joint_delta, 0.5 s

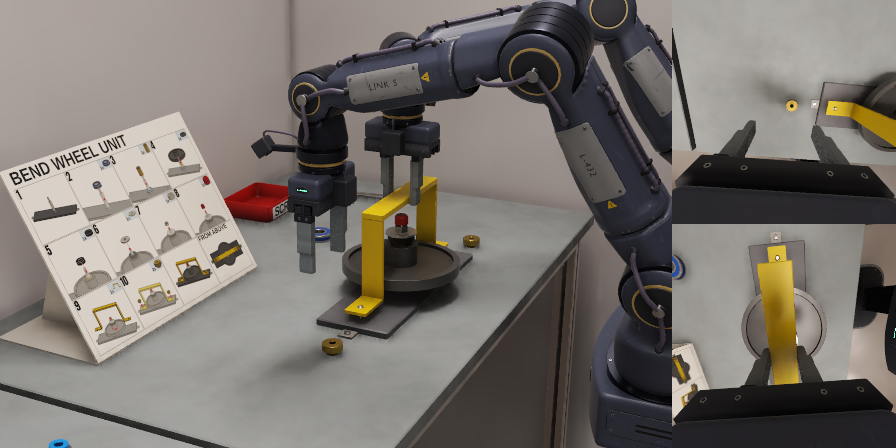R joints -32 44 -4 67 -15 79 123, 517 3 1025, 0 0 -100, -100 0 0, 36. L joints -1 26 -2 79 -20 75 4, 512 283 1021, 0 0 -100, 1 -100 0, 80. Torso joints 487. Base. Camera -116 1463 1527, 43 -84 -33, -89 -46 -1

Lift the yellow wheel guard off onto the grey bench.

R438392501568506554545491 L500499500501500500500500 B500500500
